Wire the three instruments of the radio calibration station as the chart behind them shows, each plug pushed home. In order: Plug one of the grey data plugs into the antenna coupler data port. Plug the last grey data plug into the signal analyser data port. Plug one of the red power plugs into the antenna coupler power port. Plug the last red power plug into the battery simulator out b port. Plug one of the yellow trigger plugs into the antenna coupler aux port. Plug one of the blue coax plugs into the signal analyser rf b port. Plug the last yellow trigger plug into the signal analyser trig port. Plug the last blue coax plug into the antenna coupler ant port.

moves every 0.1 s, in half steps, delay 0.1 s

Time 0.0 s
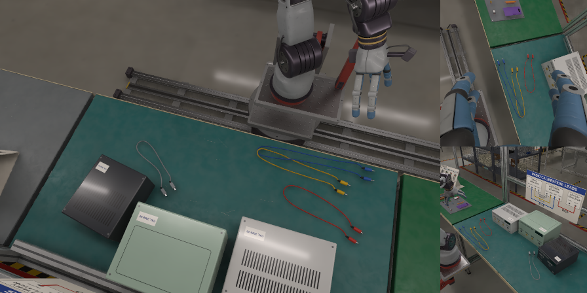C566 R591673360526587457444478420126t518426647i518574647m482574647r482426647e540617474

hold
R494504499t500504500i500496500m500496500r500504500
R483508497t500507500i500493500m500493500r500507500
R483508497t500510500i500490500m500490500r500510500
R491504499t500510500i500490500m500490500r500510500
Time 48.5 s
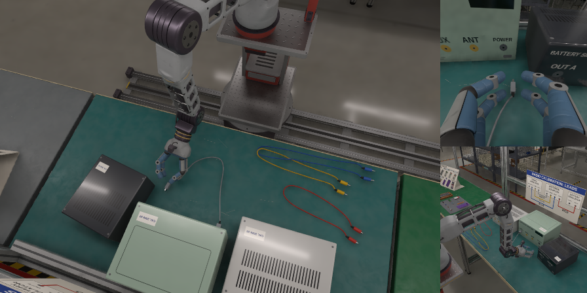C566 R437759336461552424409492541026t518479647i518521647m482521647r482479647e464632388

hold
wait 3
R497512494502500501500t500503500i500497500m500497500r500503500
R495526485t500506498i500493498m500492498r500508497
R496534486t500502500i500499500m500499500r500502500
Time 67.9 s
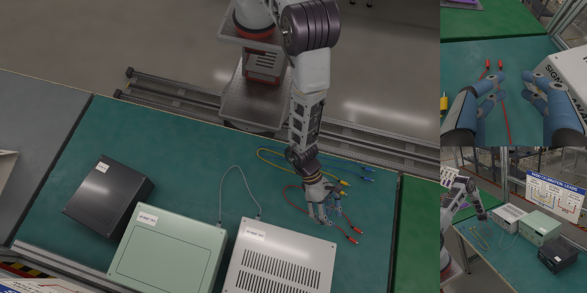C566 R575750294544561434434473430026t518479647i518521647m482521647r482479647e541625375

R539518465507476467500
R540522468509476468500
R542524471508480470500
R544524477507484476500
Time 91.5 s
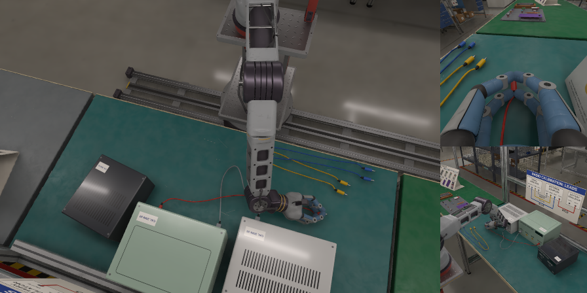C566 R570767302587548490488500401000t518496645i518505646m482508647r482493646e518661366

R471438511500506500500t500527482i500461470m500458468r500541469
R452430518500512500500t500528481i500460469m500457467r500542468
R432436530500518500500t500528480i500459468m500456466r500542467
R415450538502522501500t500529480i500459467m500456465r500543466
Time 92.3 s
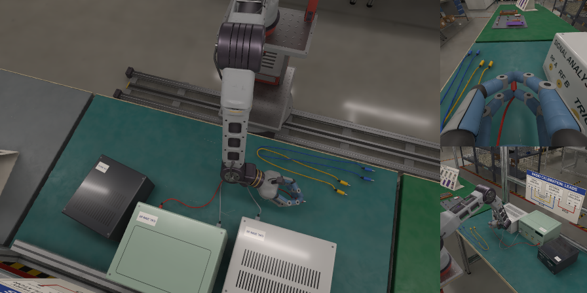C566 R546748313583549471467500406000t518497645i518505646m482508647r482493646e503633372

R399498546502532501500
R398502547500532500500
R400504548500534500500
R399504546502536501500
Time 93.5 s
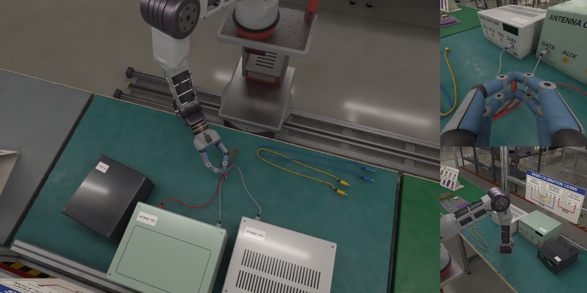C566 R484748340541550424412501453000t518497645i518505646m482508647r482493646e462623393

R401502547502538501500
R401502547500538500500
R401502547500538500500
R402504545502536501500
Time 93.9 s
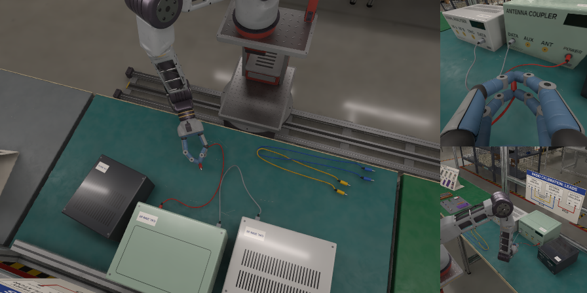C566 R466749348522550416403501475000t518497645i518505646m482508647r482493646e452623403

R402504545502536501500
R402502545502536501500
R401502547500534500500
R401502547500534500500
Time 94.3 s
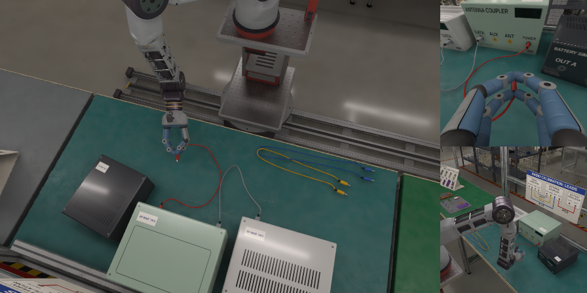C566 R445749358500551414400501500000t518497645i518505646m482508647r482493646e443623412

R399502546502532501500
R402502545502530501500
R400502544501528503500
R403506536500528500500
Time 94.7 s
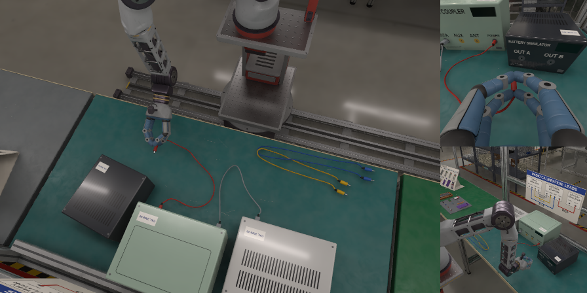C566 R425750367481551416403501523000t518497645i518505646m482508647r482492646e437623421

R410512515500524500500
R423520490500520500500
R445522468502516501500
R465518457502512501500
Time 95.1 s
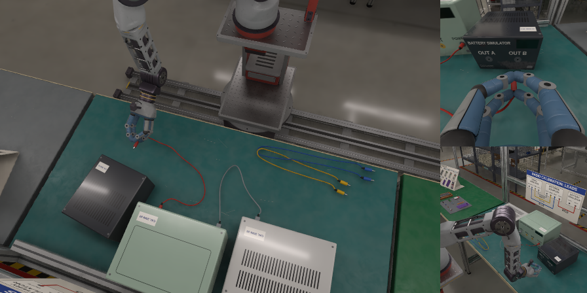C566 R403752372465551421409501541000t518497645i518505646m482508647r482492646e433627425

R480510456
R484504468
R492500482
hold
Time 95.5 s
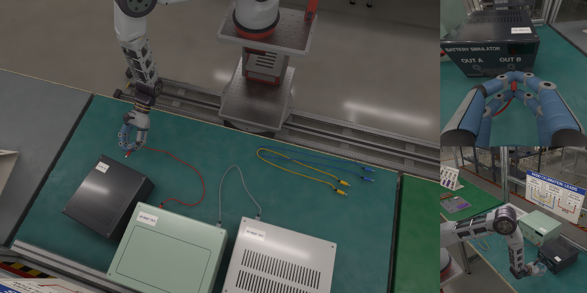C566 R398755365461551424411500545000t518497645i518505646m482508647r482492646e435630420

R500500500
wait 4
R499500497
R500500493
R499500490
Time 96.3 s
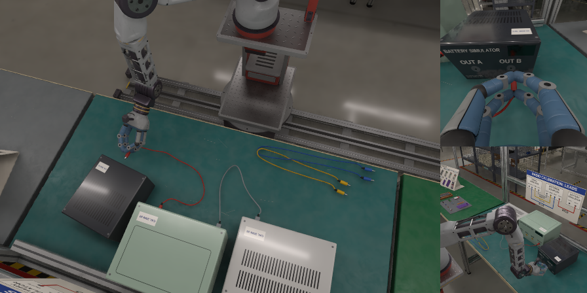C566 R397755363461551424411500545000t518497645i518505646m482508647r482492646e435630419

R499500490
R499502490
R500502488
R499502490
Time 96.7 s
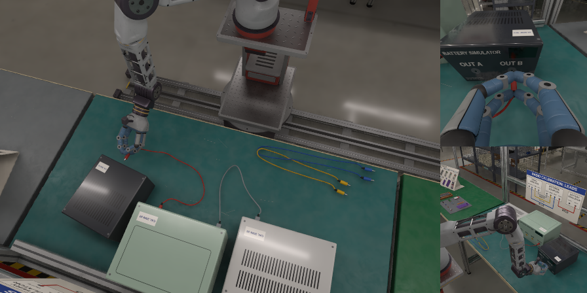C566 R397755361461552424411500545000t518497645i518505646m482508647r482492646e436630418

R499500490
R499500490
R497500489
R496502491
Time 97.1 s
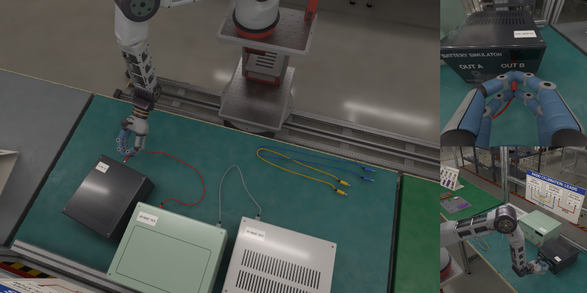C566 R396755359461551424411500545000t518497645i518505646m482508647r482492646e437631417

R496500491
R498500492
R496500491
R496500491
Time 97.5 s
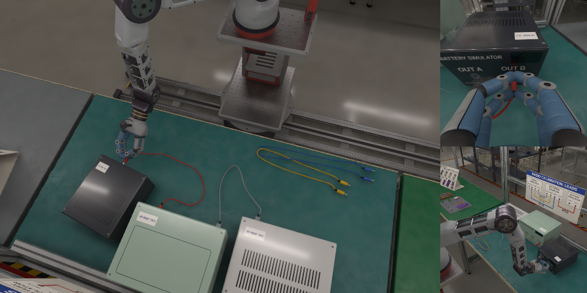C566 R396755357461552424411500546000t518497645i518505646m482508647r482492646e437631416

R496500491
R495498493
R495500493
R494498490
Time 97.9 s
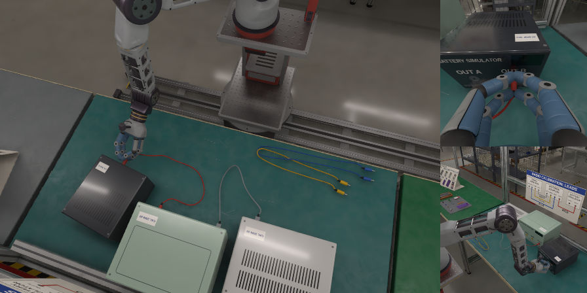C566 R395756356461552424411500546000t518497645i518505646m482508647r482493646e437631415

R494498487
R493496484
R491496483497500501500
R490496481
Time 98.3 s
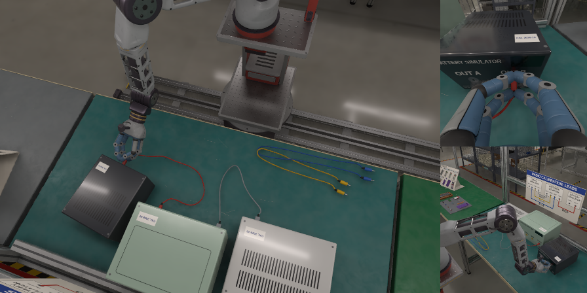C566 R394756355461552424411500546000t518497645i518505646m482508647r482493646e438631415

R490498481
R489498480
R490496481
R488496477
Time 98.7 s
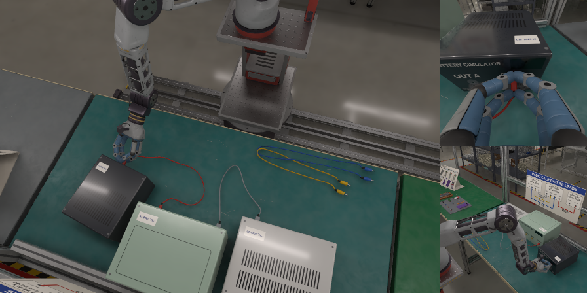C566 R394756354461553424411500546000t518497645i518505646m482508647r482493646e438631414

R500498500499500502500
hold
hold
hold
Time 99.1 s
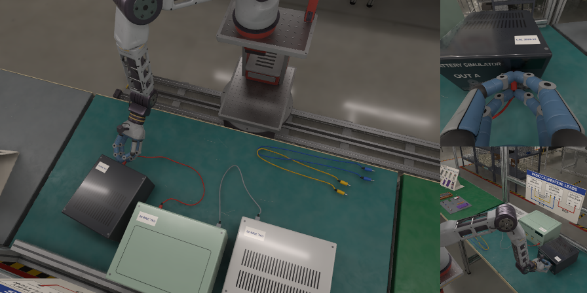C566 R394755354461553425411500546000t518497645i518505646m482508647r482493646e438631414

hold
hold
R500498500497500501500
R502498501
hold
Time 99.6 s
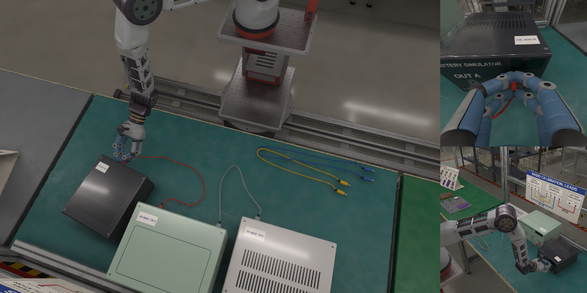C566 R394755354461552424411500546000t518497645i518505646m482508647r482493646e438631414

hold
R501498503
hold
hold
R500498500t500528480i500459467m500456465r500543466
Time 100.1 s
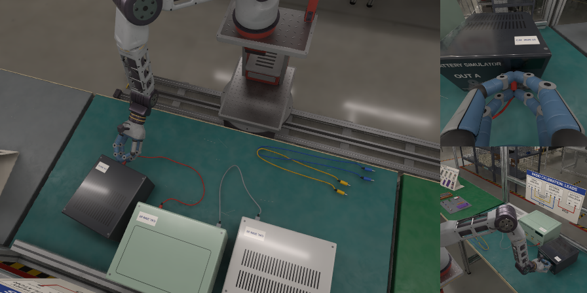C566 R394755354461552424411500546000t518497645i518505646m482508647r482493646e438631415

R499498497t500513491i500476484m500473483r500526483
Rt500495500i500501498m500498497r500501497
Rt500488502i500511501m500508500r500492500
Ri500511502m500509501r500490501
Rm500509501r500491501
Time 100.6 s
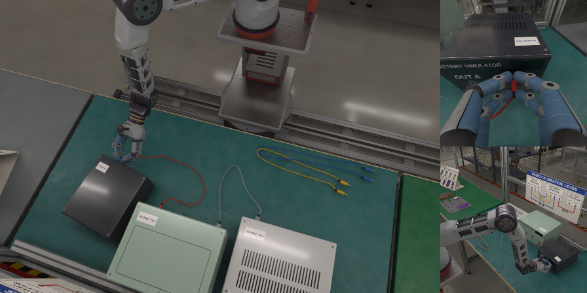C566 R394755353461552424411500546006t518488646i518510645m482511646r482489645e438631414

R502498504i500503501m500503501r500497501
R510482511t500496500i500504500m500503500r500497500
R522466518500498500500t500495500i500506500m500504500r500496500
R550460518500494500500i500505500
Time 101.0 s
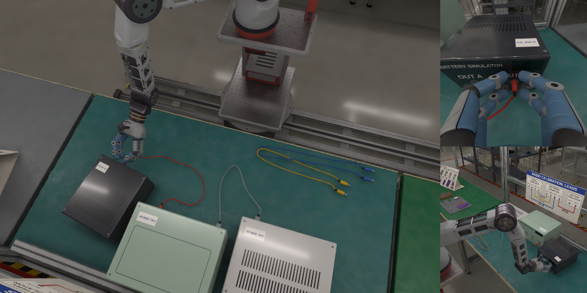C566 R395753355461552424411500546018t518482647i518517647m482518647r482482647e438630415

R579466511500488500500
R600476498500482500500t500499500
R605488491498480499500
R608496486498478499500
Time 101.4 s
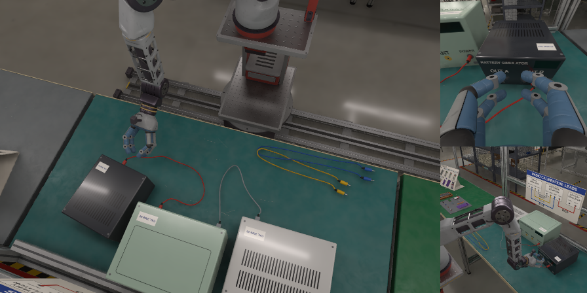C566 R412746356468552421407500538025t518479647i518521647m482521647r482479647e442621415

R606498485500478500500
R607498484500476500500
R607498484498474499500
R607500484498472499500
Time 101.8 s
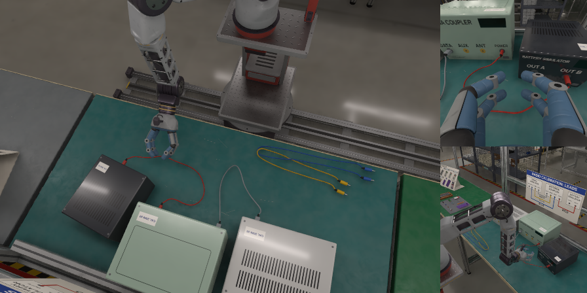C566 R431746353479551417403500525026t518479647i518521647m482521647r482479647e448619408

R605500483500472500500
R605500483500472500500
R606500481498472499500
R608502482498470499500
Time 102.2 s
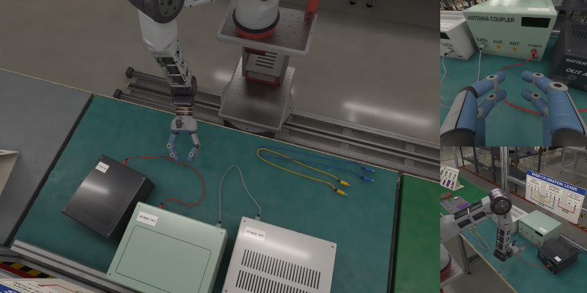C566 R456745349497551414400500504026t518479647i518521647m482521647r482479647e455619402

R606502481498470499500
R603502482500470500500
R604504480500468500500
R605504478498468499500
